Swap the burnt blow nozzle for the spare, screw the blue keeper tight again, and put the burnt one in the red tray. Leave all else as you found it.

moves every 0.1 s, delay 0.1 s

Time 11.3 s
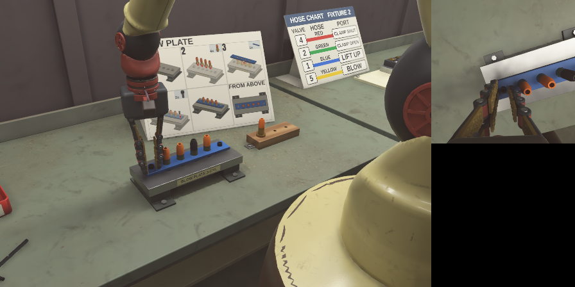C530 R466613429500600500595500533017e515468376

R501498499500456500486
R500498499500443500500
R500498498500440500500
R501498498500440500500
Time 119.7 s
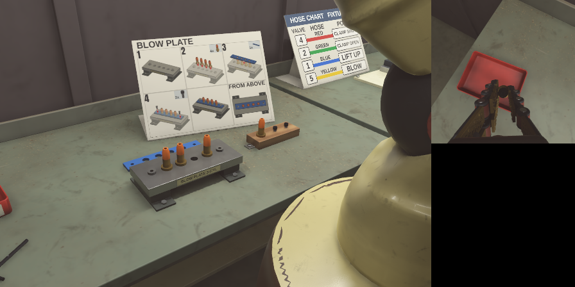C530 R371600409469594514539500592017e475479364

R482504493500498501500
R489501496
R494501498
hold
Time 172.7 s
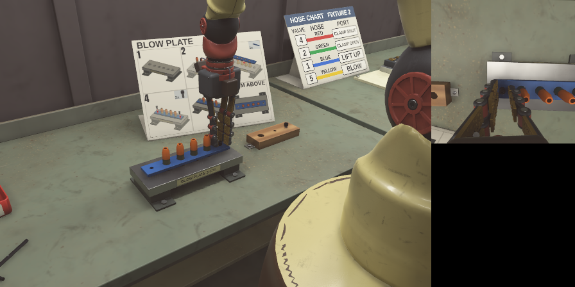C530 R505611456500600500433500426019e531460396

R503491500500439500500
R504495501500439500500
R503497501500439500500
R501499499500439500500
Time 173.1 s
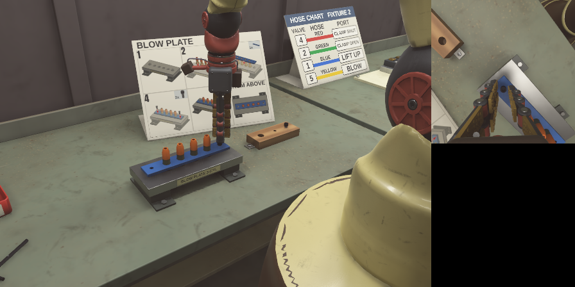C530 R506609457500600500512500401019e532459395

R500499498500439500500
R500498498500439500500
R501498499500439500500
R501498499500439500500
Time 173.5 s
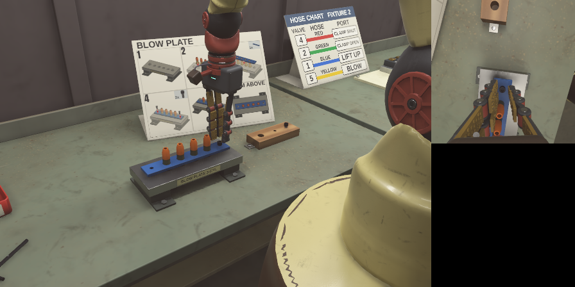C530 R506609457500600500583500444019e532459395

R501499500501439500500
R500498499501439499500
R500498499500439499500
R500498499500439499500
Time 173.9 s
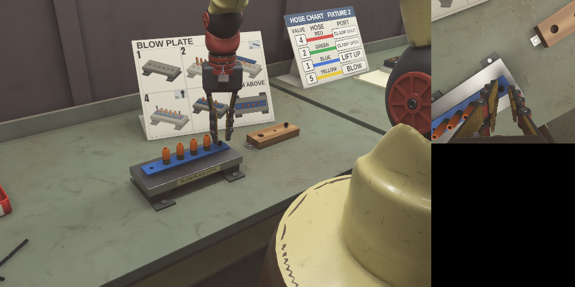C530 R506609457500600500596500526019e532459395

R501499499500439500500
R501498499500439500500
R500498499500439500500
R499498499500439500500
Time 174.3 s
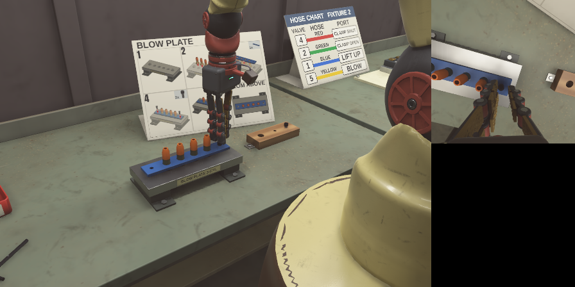C530 R506609457500600500543500590019e532459395

R499499498500439500500
R500498499501439500500
R500498498501439500500
R501498498500439499500
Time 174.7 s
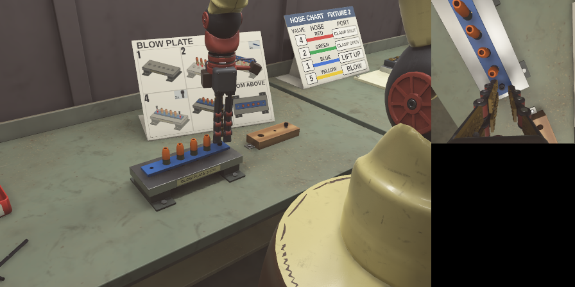C530 R506609457500600500460500591019e532459395

R500498498500440499500
R499499498500440500500
R497500497500439500500
R497503496500443500500
